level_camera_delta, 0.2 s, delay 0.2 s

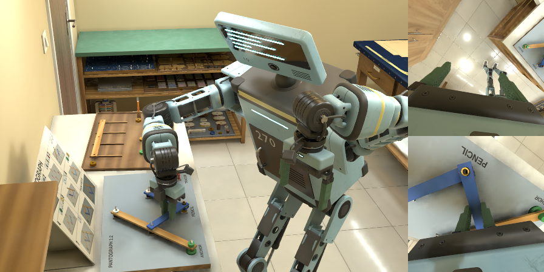R -100 1010 1348, 2 100 3, 77 0 -64, 23. L 239 679 994, 0 100 0, -61 0 79, 110. Base. Camera 1067, 1 47 88, 100 -1 0

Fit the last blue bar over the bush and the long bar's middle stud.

R500502500500500500510 L500500500 B500500500
